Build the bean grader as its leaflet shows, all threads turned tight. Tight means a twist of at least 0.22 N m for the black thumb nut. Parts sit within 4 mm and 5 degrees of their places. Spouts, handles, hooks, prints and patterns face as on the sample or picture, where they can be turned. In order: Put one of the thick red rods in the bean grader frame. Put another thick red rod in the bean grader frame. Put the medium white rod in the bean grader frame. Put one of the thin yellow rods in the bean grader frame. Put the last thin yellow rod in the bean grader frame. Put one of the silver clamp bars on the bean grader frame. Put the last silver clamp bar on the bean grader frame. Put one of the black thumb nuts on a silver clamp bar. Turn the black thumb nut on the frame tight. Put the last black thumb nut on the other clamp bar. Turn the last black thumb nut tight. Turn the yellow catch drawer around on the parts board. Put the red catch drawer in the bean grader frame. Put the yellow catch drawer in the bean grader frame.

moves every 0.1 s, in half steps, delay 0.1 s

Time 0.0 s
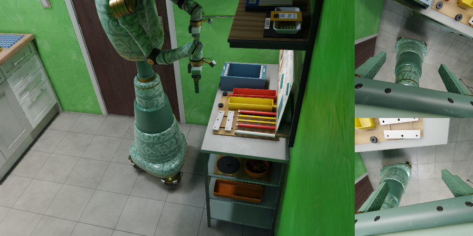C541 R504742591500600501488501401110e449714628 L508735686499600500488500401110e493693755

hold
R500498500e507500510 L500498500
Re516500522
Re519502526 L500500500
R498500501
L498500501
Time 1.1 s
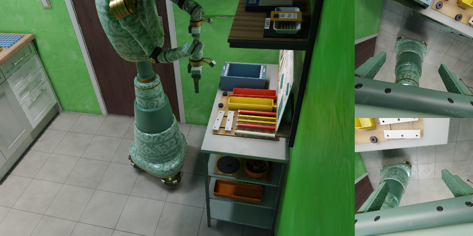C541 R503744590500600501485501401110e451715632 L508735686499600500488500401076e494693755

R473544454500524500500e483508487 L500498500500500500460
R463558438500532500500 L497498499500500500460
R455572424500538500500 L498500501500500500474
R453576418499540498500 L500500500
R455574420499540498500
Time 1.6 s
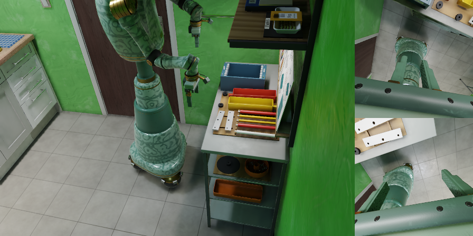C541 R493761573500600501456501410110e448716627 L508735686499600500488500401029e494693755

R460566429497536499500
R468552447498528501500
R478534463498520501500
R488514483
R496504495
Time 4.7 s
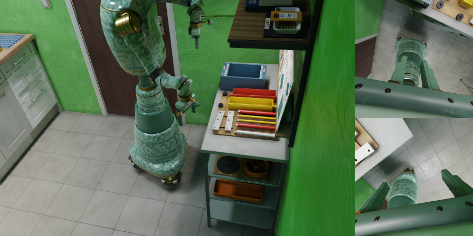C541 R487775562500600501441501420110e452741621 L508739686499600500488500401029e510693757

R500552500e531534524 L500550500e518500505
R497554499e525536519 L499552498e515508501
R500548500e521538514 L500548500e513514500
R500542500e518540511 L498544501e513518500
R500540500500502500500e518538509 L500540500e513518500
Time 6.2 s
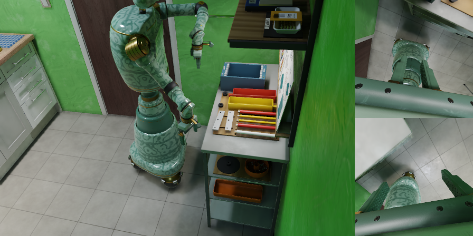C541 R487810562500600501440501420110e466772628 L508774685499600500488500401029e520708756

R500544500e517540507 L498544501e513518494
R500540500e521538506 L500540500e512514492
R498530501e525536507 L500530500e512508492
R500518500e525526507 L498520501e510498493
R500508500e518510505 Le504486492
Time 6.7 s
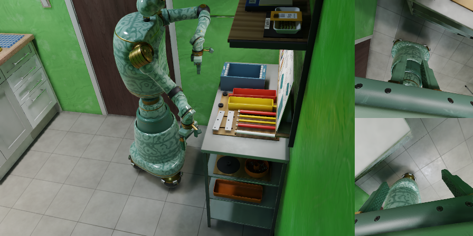C541 R487819562500600501440501420110e472781630 L508784686499600500488500401029e523711754

Re509498503
hold
hold
hold
L513494506502500499500
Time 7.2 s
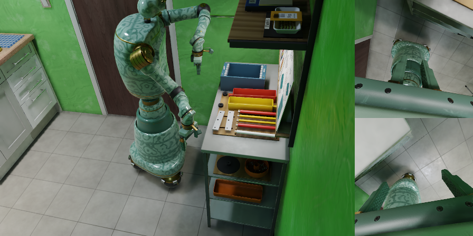C541 R487819562500600501440501420110e473781630 L508784686499600500488500401029e523709754

L528486514504498499500
L548476527508496498500
L566468536510496499500
L581462543513496500500
L591458547512494498500
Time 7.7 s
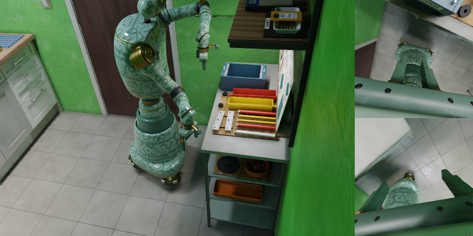C541 R487819562500600501440501420110e473781630 L521777693499600507491507401029e522703759

L596456549514494498500
L596458551514494498500
L591462547514496498500
L578468540512496498500
L558480530510496497500
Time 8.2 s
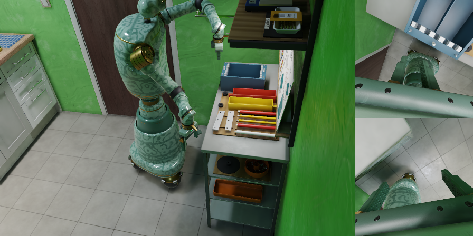C541 R487819562500600501440501420110e473781630 L547767706500598519496519402029e520697761

L540492521
L520500510504500499500
L506500504502500499500
hold
hold
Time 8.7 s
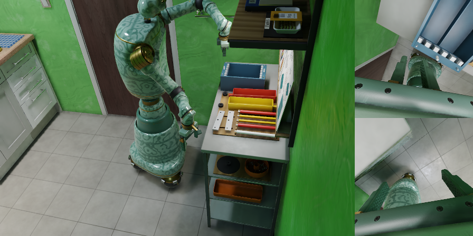C541 R487819562500600501440501420110e473781630 L551766708501598521497521402029e520697760

hold
L500500500
B501498499
B504493497
B507485493
B511476489
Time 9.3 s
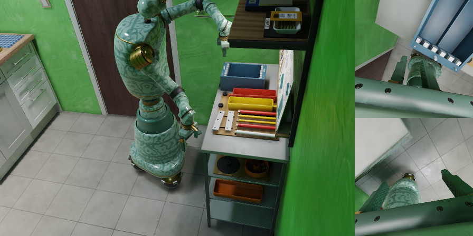C541 R487819557500600500439500421110e473781627 L552767702501598521495521402029e522697757

B515469486
B519462483
B521457481
R500500500 B523452478
B525448476
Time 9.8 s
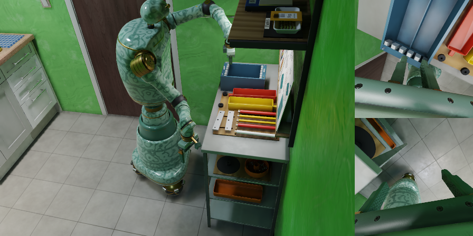C541 R486819534500600501434500425110e476781602 L560767674502598520490521403029e533697729

B525447476
B525446476
B525447476
B525449477
B523452478
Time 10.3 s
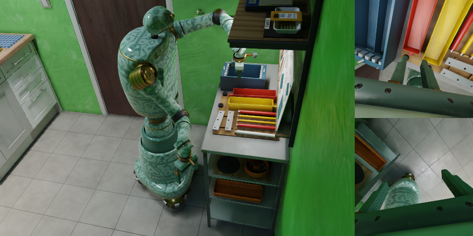C541 R481820496500600501428501431110e478781569 L568767629504598521481521404029e546697690

B520458481
B518463483
B515470487
B511478490
B507485493
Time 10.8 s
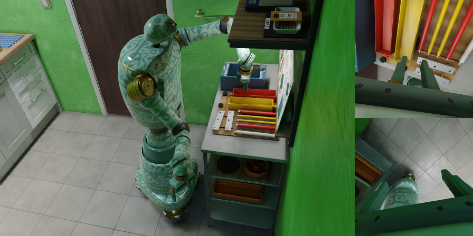C541 R477820477500600501424501435110e477781547 L570767605505598520476521405029e552697664

hold
hold
hold
hold
hold
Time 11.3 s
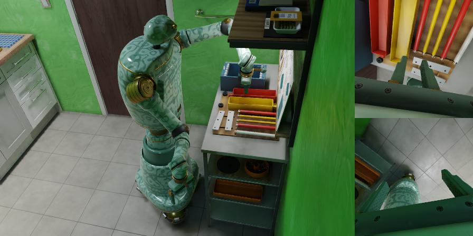C541 R476819476500600501424501435110e477781545 L570767604505598520475521405029e552697662

hold
hold
hold
E509495
E533483
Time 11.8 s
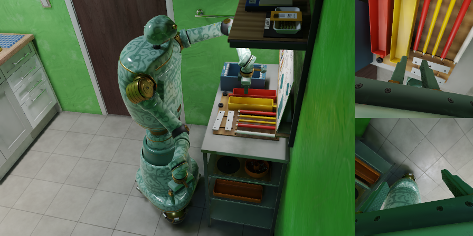C541 R476819476500600501424501435110e477781545 L570767603505598520475521405029e552697662

E566466
E595450
E609443
E600448
E571463
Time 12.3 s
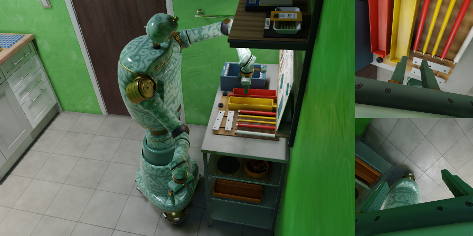C541 R476819476500600501424501435110e477781545 L570767604505598520475521405029e552697662

hold
hold
hold
hold
hold
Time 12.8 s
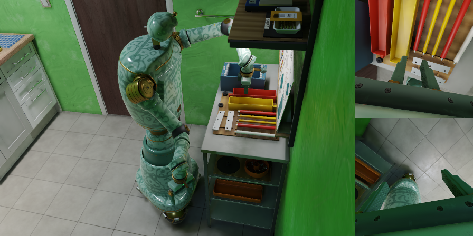C541 R476819476500600501424501435110e477781545 L570767604505598520475521405029e552697662

hold
L500514502
L500534502
L500562506
L500580506
L500590508500498500500
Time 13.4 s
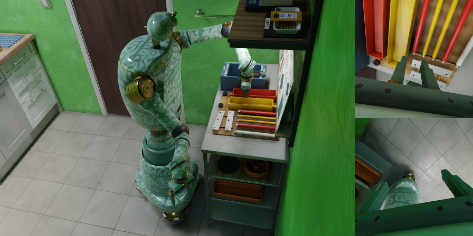C541 R476819476500600501424501435110e477781545 L570780605505598520475521405029e553704662

L502588508
L502570506
L500548504
L500522500
L500506500
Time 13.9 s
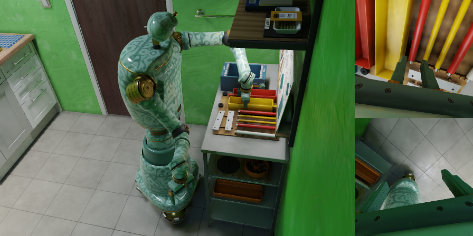C541 R476819476500600501424501435110e477781545 L570794606505598520476521405029e554714661

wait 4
L498498500
hold
hold
hold
L506510502
L514524503
L524544505
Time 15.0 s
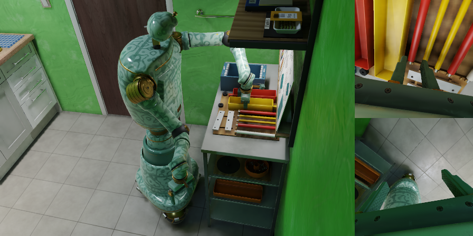C541 R476819476500600501424501435110e477781545 L571795606505598520476521405029e554716660

L528554507
L520556509
L512546509
L506538508
L502528508
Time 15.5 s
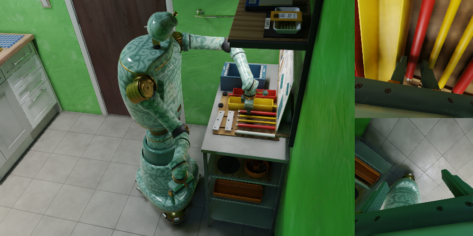C541 R476819476500600501424501435110e477781545 L576808608505598520476521405029e553725659

L500516504
hold
hold
L498498500500500500485
hold
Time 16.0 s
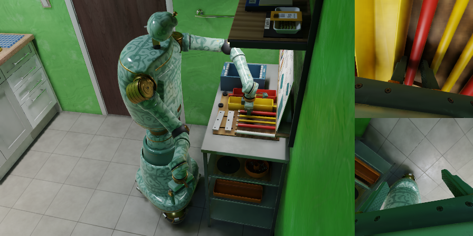C541 R476819476500600501424501435110e477781545 L576811608505598520476521405020e553726659

hold
L500500502
hold
L500500500500500500490
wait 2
L498480500
L498454502
L494420510
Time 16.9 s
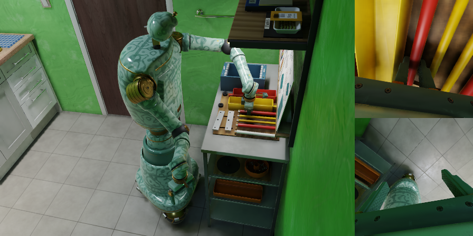C541 R476819476500600501424501435110e477781545 L576809608505598520476521405019e553724660

L485402525504500498500
L465416560510500498500
L446440596514502497500
L438456621516502497500
L442460628518500497500
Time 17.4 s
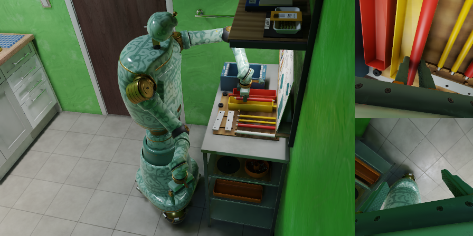C541 R476819476500600501424501435110e477781545 L566789626508596527476528407019e553708677

L458458632520500497500
L474456637520500497500
L494452638520500497500
L510450637520500495500
L520448637520500495500
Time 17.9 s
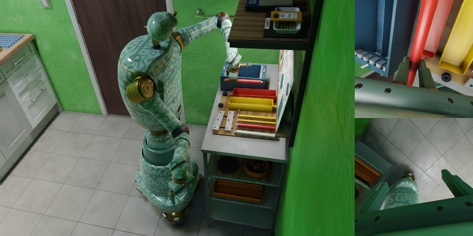C541 R476819476500600501424501435110e477781545 L561778657511591540476542412019e542700703

L522450637520500495500e433514599
L524458637520500495500e430532593
L526474635520500495500
L531508622520500495500
L532542600520500495500
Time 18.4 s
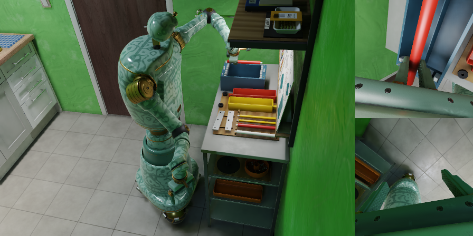C541 R476819476500600501424501435110e477781545 L567769691516583554478556420019e526707724

L525556567518502497500e487538513
L516548539512502497500e498528504
L507528516
hold
hold
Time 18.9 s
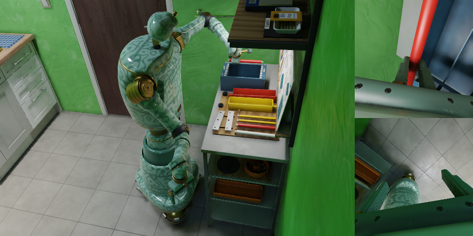C541 R476819476500600501424501435110e477781545 L572779703518577562479564426019e525712725

hold
L498512500
L496524498500500502500
L498528498
L498528498
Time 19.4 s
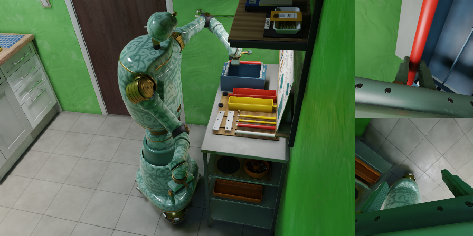C541 R476819476500600501424501435110e477781545 L572783703517577562478564426019e526713724

L498526500
L498526500
L500526500
L500526500
L500526500
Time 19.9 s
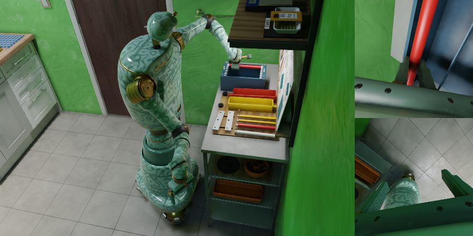C541 R476819476500600501424501435110e477781545 L572790703517577562478564426019e528715723

L500522500
L498514500
L498504500
hold
hold
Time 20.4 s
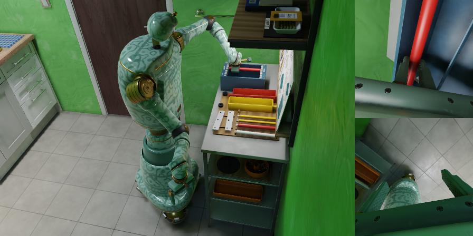C541 R476819476500600501424501435110e477781545 L572794703517577562478564426019e529716722

L500500500500500500510
L500500500500500500504
L500496502
L496482494
L493466482
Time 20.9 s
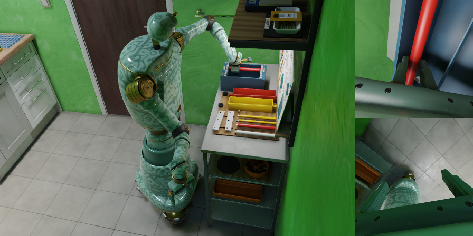C541 R476819476500600501424500435110e477781545 L572793702517577562478564426023e529716722

L493458480
L495458484
L497462488
L499464482498500502500
L496466450492500502500
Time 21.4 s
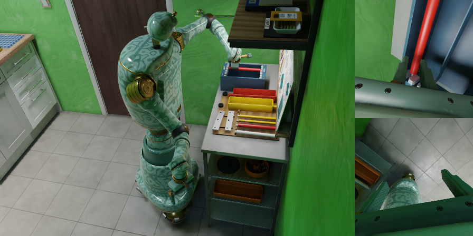C541 R476819476500600501424501435110e477781545 L571782696517578560478563425023e528713722

L494466412486498503500
L493468382480498505500
L492472366478500507500
L490482357476500507500
L491494355476498507500
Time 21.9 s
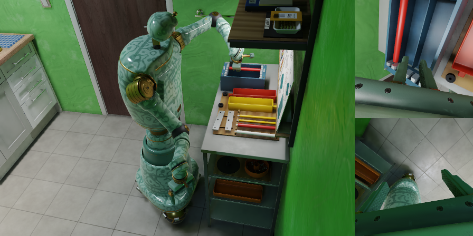C541 R476819476500600501424500435110e477781545 L569775664513588546476547415023e540706708

L491510355476498507500
L491524355476500507500
L491532355476500505500
L491536355476498505500
L490536357474498507500
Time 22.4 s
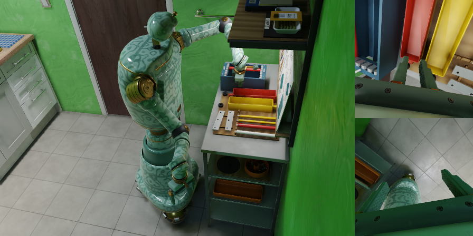C541 R476819476500600501424500435110e477781545 L567781631508595530476531408023e551708683

L490536357474500507506
L491536355474500505500
L491536355476500505500
L492534366476500505500
L492532375478500505500
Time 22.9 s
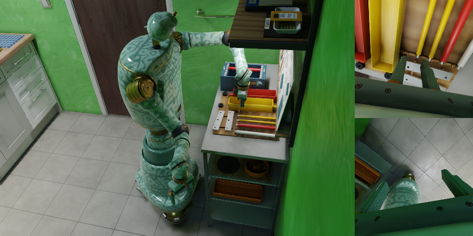C541 R476819475500600501424500435110e477781545 L565790595502599510475510404029e554717659

L494524404482498503500
L497516434486500501500
L499508468
L499504488496500500500
hold
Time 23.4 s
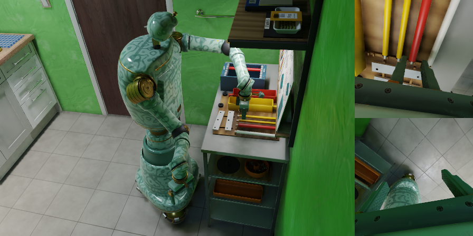C541 R476819476500600501424501435110e477781545 L564794580500600501475501403029e552723649

L500500500
L502500500
L508510500
L512524499
L520544495
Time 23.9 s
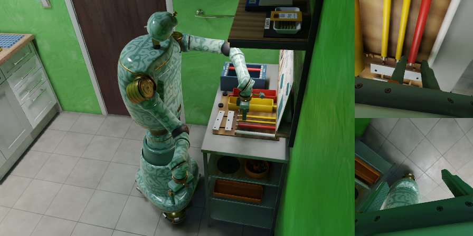C541 R476819476500600501424501435110e477781545 L566797580500600500476500403029e552724649

L524556493
L518556495
L508548498
L502538500
L500528500
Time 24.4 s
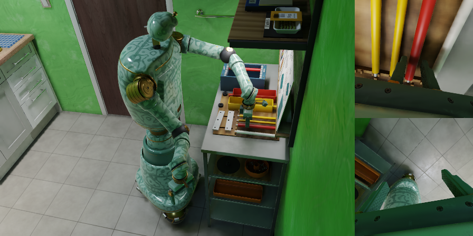C541 R476819476500600501424501435110e477781545 L569809579500600500476500403029e549733645

L500516500
L498506500
hold
L500498502500500500484
hold
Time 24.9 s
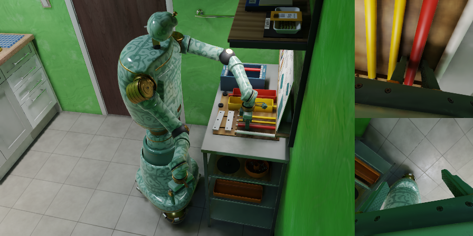C541 R476819476500600501424501435110e477781545 L569811579500600500476500403020e549734645

L500498500
hold
hold
L500498500500500500490
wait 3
L498480500
L498458504
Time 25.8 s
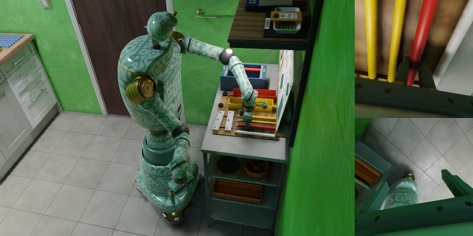C541 R476819476500600501424501435110e477781545 L569810579500600500476500403020e549734645

L497432524502500498500
L494420554506500498500
L490428590512502497500
L489444620516502497500
L488456636518500497500
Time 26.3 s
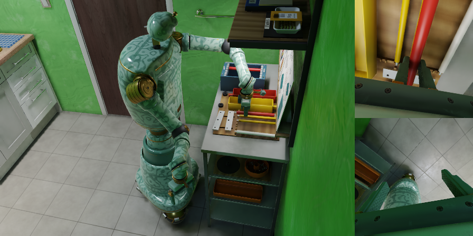C541 R476819476500600501424501435110e477781545 L567794595503600507475507404020e554721661

L488458638518500497500
L492460638518500497500
L496460638520500497500
L502462638520500497500
L506462638518500495500
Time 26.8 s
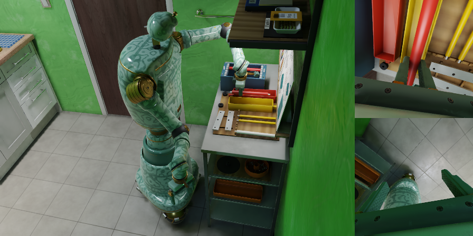C541 R476819476500600501424501435110e477781545 L566783630506597522475522406020e551710687

L508462640518500495500
L510462641520500495500
L510462639520500497500
L510462637518500497500
L510464641518500495500
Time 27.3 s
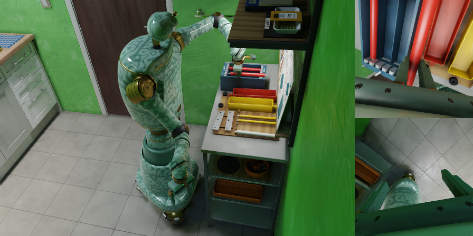C541 R476819476500600501424501435110e477781545 L568774665510593535476537410020e538706711

L510472641520500495500
L506500624520500495500
L505530606520500495500
L503546574516500497500
L500542542510502498500
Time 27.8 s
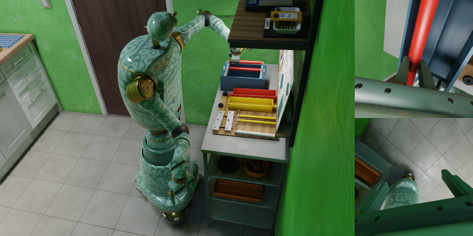C541 R476819476500600501424501435110e477781545 L570776694514586549477551417020e524711726

L499524516
L498508504502500498500
hold
hold
L500512500
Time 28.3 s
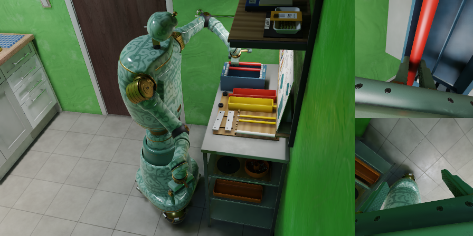C541 R476819476500600501424501435110e477781545 L570779696514585551477553418020e524713726

L498526502
L498530502500502502500
L498528500
L498526500
L498526500
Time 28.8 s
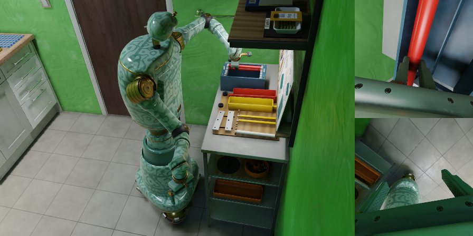C541 R476819476500600501424501435110e477781545 L570787696514585551476553419020e525714725

L500526500
L500526500
L500526500
L500522500
L498514500
